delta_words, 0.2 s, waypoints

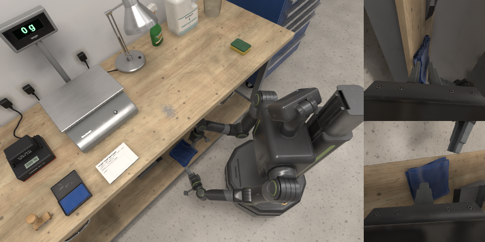R -30 1399 637, -29 91 -28, -66 -41 -63, 0. L -78 1458 488, -47 20 86, -9 -98 18, 18. Camera 1743, -7 85 51, 100 8 0

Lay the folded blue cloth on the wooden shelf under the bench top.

R right 0 tipaway 0 open 1 L right 3 near 6 tipaway 0
